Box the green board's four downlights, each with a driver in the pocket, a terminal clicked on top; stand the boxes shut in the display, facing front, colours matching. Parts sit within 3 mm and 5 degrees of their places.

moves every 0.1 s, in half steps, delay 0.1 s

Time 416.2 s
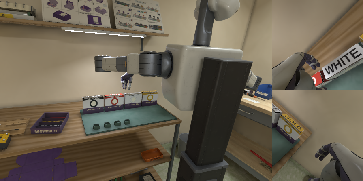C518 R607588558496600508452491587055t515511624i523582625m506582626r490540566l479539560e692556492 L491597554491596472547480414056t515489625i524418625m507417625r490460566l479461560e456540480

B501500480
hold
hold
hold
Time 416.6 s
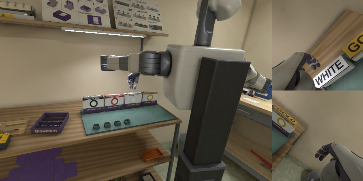C518 R617588556496600509458491590055t515511624i523582625m506582626r490540566l479539560e697556484 L501597560489596473541480411056t515489625i524418625m507417625r490460566l479461560e461540488

hold
hold
hold
hold
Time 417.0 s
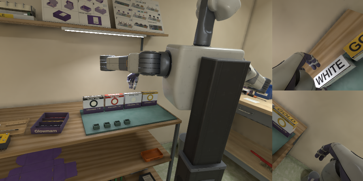C518 R616588556496600509458491590055t515511624i523582625m506582626r490540566l479539560e697556484 L501597560489596473541480411056t515489625i524418625m507417625r490460566l479461560e461540488

hold
L505534504500502500500t500499500i500501500m500501500
L508568507498504499500t500494500i500503500m500503500r500500499
L508584507t500499500i500501500m500501500r499500500
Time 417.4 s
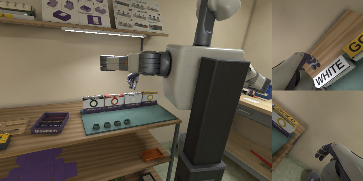C518 R616588556496600509458491590055t515511624i523582625m506582626r490540566l479539560e697556484 L501599560489596474540480411056t515489625i524418625m507417625r490460566l479461560e461540488

L502570505r499500500
L501542503503500499500i500499500r500500501
Lr501500500
hold
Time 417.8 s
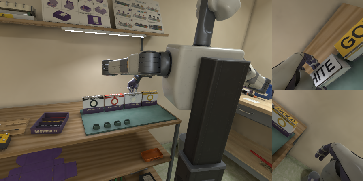C518 R616588556496600508458491590055t515511624i523582625m506582626r490540566l479539560e697556484 L502612561489596473539479410053t515487625i524419625m507419625r490460566l478461560e464547488

hold
L500500500
Lt500495500i500505500m500505500
hold
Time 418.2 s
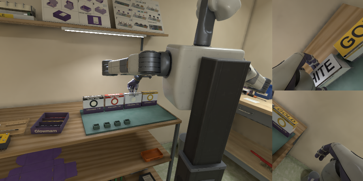C518 R616588556496600509458491590055t515511624i523582625m506582626r490540566l479539560e697556484 L502613561489596473539479410054t515488625i524419625m507419625r491460566l479461560e464547488

Li500505500m500505500
Lt500496500i500505500m500505500
Lt500496500i500501500m500505500
Lt500500499i500499500m500505500
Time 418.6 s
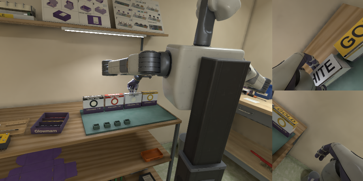C518 R616588556496600509458491590055t515511624i523582625m506582626r490540566l479539560e697556484 L502613561489596473539480410044t515483625i524424625m507425625r491460566l479461560e464547488

Lt500494499i500503500m500502499
Lt501487498i499507499m500505498r500500497l500500498
Lt501481496i499509498m499507497l501500497
Lr500500497
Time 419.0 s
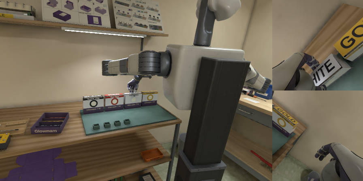C518 R616588556496600509458491590055t515511624i523582625m506582626r490540566l479539560e697556484 L502613561489596473539480410042t515482624i524425625m507426625r491460565l479461559e464547488

L502488496t501482497i499509499m500509498r500500497l501499497
L505468489t501484497m500509498
L514450467i499510499r499500497l500500498e481472492
L524442436r499500497l500500498
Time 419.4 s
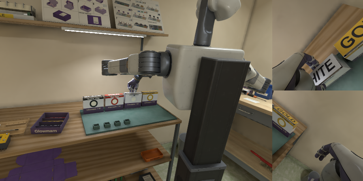C518 R616588556496600508458491590055t515511624i523582625m506582626r490540566l479539560e697556484 L502610560489596473539479410040t515480624i523425626m506426625r491460561l479460555e463547488

L527440407
L522440386498502499500r500499497l500499498
L495440386498504499500
L453436397498504499500e434468424
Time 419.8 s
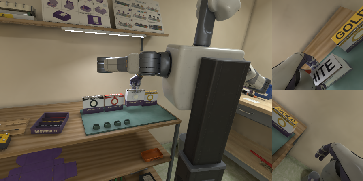C518 R616588556496600508458491590055t515511624i523582625m506582626r490540566l479539560e697556484 L507599544489596474538480410040t515480624i523425626m506426625r490460558l479460553e456542483

L417430417500504500500r500499499l500499499e425456403
L397430430500504500500e428454389
L390428436499506497500
L387428437499506497500t500484497r500498499
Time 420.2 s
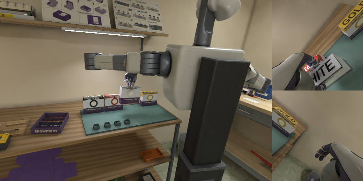C518 R616588556496600508458491590055t515511624i523582625m506582626r490540566l479539560e697556484 L494587527488596475536480409040t515480624i523426626m506426625r490459557l478459552e442535465

L387432437500506500500
L386442436500506500500
L382454435500506500500
L379464431500506500500
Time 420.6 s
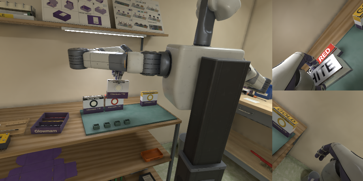C518 R616588556496600508458491590055t515511624i523582625m506582626r490540566l479539560e697556484 L472574515488596475532480407040t514481624i523426626m506426625r490457556l478459551e433529439

L377474431500506500500
L375478430500506500500
L375478430501506498500
L375478430501506498500e522496399
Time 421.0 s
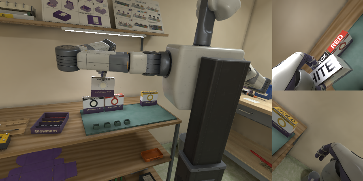C518 R616588556496600509458491590055t515511624i523582625m506582626r490540566l479539560e697556484 L448568502488596476528480406040t514481624i523426626m506426625r490457556l478459551e432526413

L375480430500506500500e523502417
L375484430502506501500e524504430
L374496432502506501500e522504440
L377510431500506500500
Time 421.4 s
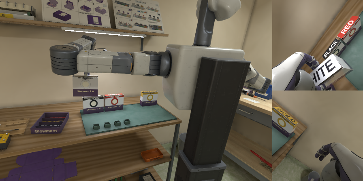C518 R616588556496600509458491590055t515511624i523582625m506582626r490540566l479539560e697556484 L423564488487597477524481405040t514481624i523426626m506426625r490457556l478459551e437526395

L377522431500506500500
L378530433500506500500
L376536433500506500500
L381540432500506500500
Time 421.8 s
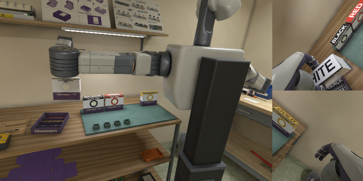C518 R616588556496600509458491590055t515511624i523582625m506582626r490540566l479539560e697556484 L399568475487597478520481404040t514481624i523426626m506426625r490457556l478459551e440526388

L396560436500506500500e496510505
L422588449e495512507
L454606464501504503500e496510505
Re501502498 L483608474501504503500e499508502
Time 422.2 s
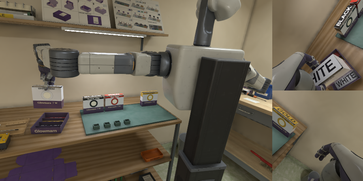C518 R616588556496600509458491590055t515511624i523582625m506582626r490540566l479539560e697556484 L378580463488597479517481403040t514481624i523426626m506426625r490457556l478459551e439527389

L500594478
L506570479500502500500
L506544481
L503520488
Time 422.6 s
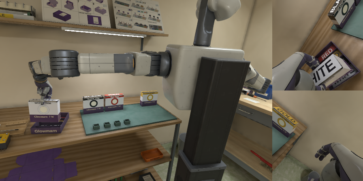C518 R616588556496600509458491590055t515511624i523582625m506582626r490540566l479539560e697556484 L376598458486597479515481403040t514481624i523426626m506426625r490457556l478459551e439528389

hold
hold
hold
Lt502484497
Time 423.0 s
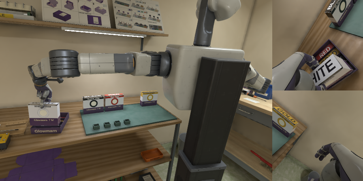C518 R616588556496600509458491590055t515511624i523582625m506582626r490540566l479539560e697556484 L376601457486597479515481403040t514481624i523426626m506426625r490457556l478459551e440528388

hold
L504504502503500499500
L506510502503500497500
L504518500503500497500
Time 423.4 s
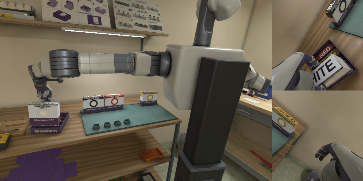C518 R616588556496600509458491590055t515511624i523582625m506582626r490540566l479539560e697556484 L376601457487597480514482403040t515481624i523426626m506426625r490457556l478459551e440528388

L500524500
L500532500
L500534500
L500532500
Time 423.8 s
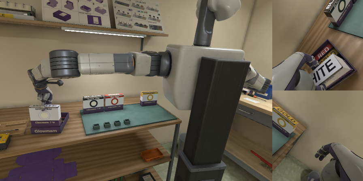C518 R616588556496600509458491590055t515511624i523582625m506582626r490540566l479539560e697556484 L377606457488597481514483402040t515481624i523426626m506426625r490457556l478459551e439529389

L500526500
L502522501
L500518500
hold
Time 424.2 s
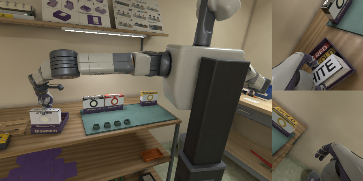C518 R616588556496600509458491590055t515511624i523582625m506582626r490540566l479539560e697556484 L377612457488597481514483402040t515481624i523426626m506426625r490457556l478459551e438530391

L500502500
hold
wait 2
Lt500492499i500505499m500505499
Lt499500500i500501500m500501500
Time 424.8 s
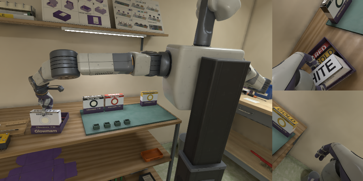C518 R616588556496600509458491590055t515511624i523582625m506582626r490540566l479539560e697556484 L377613457488597481514483402040t515481624i523426626m506426625r490457556l478459551e438530392

Lt500502500i500498500m500498500
L500494500t500503500i500495500m500496500
L500470500t500505500i500493500m500494500r500501502l500501501
L506444507i500496500r500503503l500501504
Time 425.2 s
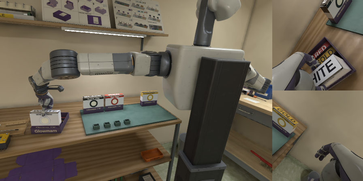C518 R616588556496600509458491590055t515511624i523582625m506582626r490540566l479539560e697556484 L377613457488597481514483402045t515484624i523423626m506424626r490457556l478459551e438530391

L527432535500496500500t500502500r500502506l500501503
L552438569499492502500r500501504l501501505
L573458603497488503500l501501504e491488518
L582480617497486503500r500500502l501501504e482498538
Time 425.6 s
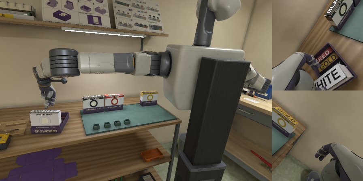C518 R616588556496600509458491590055t515511624i523582625m506582626r490540566l479539560e697556484 L381602463488597481517483403053t514487624i523419626m506420626r490460561l478460555e439527389

L585492625497484501500r500500502l500500502
L588496624497484501500r500500502
L588496624497484501500r500500502l500500501
L589496622497484501500r500500502
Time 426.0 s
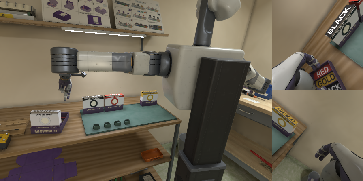C518 R616588556497600508458491590055t515511624i523582625m506582626r490540566l479539560e697556484 L398599486488597478526481405053t514487624i523419626m506420626r490460564l478461559e435527399

L588494624499484502500r500500502
L589494622499484502500
L582496613497486501500
L573500601497488501500
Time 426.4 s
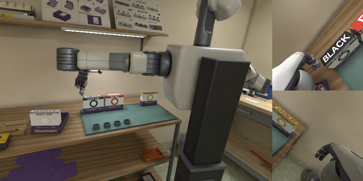C518 R616588556497600509458491590055t515511624i523582625m506582626r490540566l479539560e697556484 L415598510489596475536481409053t514487624i523419626m506420626r490460566l479461560e432529419

L553512576e503504588
L534524548499496502500
L516520524
hold
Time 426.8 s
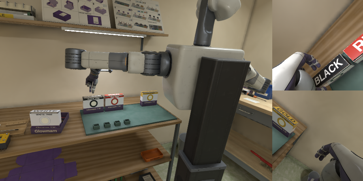C518 R616588556496600508458491590055t515511624i523582625m506582626r490540566l479539560e697556484 L427599526490596473542479411053t514487624i523419626m506420626r490460566l479461560e432530436

hold
hold
hold
L498526499t501501500i500499500m500499500
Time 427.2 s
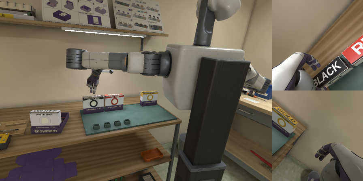C518 R616588556496600509458491590055t515511624i523582625m506582626r490540566l479539560e697556484 L428601527490596473542480412053t514487624i523419626m506420626r490460566l479461560e433530437

L496552498
L497564497
L498554499501502498500
L500532500
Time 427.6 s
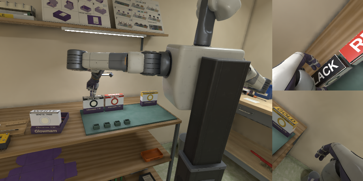C518 R616588556496600509458491590055t515511624i523582625m506582626r490540566l479539560e697556484 L427608526490596473542479412054t515488624i523419626m506419626r490460566l479461560e433532439

L500512500500500500500
hold
hold
hold
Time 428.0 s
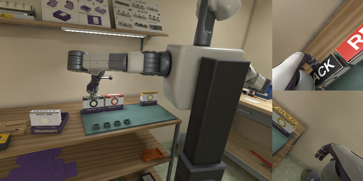C518 R616588556496600509458491590055t515511624i523582625m506582626r490540566l479539560e697556484 L427612526490596473542479411054t515488624i523418626m506419626r490460566l479461560e433534439

L500500500t500495500i500505500m500505500
hold
Lt500495500i500505500m500505500
Lt500496500i500506500m500506500
Lt500496500i500506500m500506500
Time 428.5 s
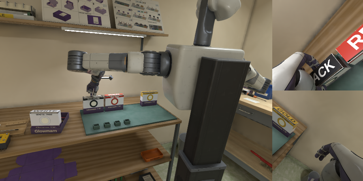C518 R616588556496600509458491590055t515511624i523582625m506582626r490540566l479539560e697556484 L427612526490596473542479411045t515483624i523423626m506424626r490460566l479461560e433533439

Lt500499500i500502500m500501500
Lt500492499i500503499m500502499r500500499l500500499
Lt501485497i499506498m500505498r500500497l501500497
Lt501481496i499509498m500508497
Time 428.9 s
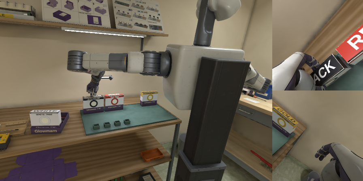C518 R616588556496600509458491590055t515511624i523582625m506582626r490540566l479539560e697556484 L427612526490596473542479411043t515483625i524425626m506426626r490460566l479461560e433533439

Lt501483496r500500497l501499497
L500488500t501483497i499511498m499510497r500500497l501500497
L500470500l500500498
L496444498r500500497l500500498
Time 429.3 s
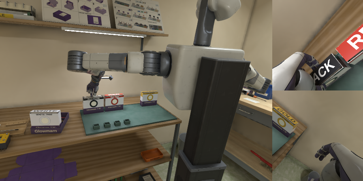C518 R616588556496600508458491590055t515511624i523582625m506582626r490540566l479539560e697556484 L427612526490596473542479411040t516481624i523425625m506426625r491460562l479460556e433533439

L490424492500502500500
L470424473499506497500m500508498r499500497l500499498
L439444447497510497500
L413472426497512497500
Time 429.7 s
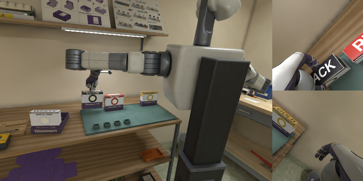C518 R616588556496600508458491590055t515511624i523582625m506582626r490540566l479539560e697556484 L425600524490596473540479411040t516481624i523426625m506427625r490460559l479460553e432531434

L402490417497514497500t500483496r500499499l500499498
L401500414497514497500
L400502416497514497500
L402502417497514497500t501483497r500499499
